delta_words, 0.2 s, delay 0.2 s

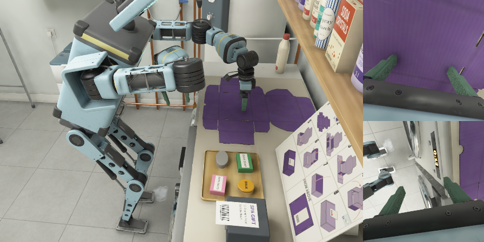R -36 723 1089, 23 97 -3, 97 -24 -11, 84. L 267 754 1121, 2 100 0, 12 0 99, 110. Base. Camera 1631, -2 61 79, 100 3 0

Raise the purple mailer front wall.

R right 0 L left 77 down 6 away 20 tipaway 3 tipleft 14 B500500500
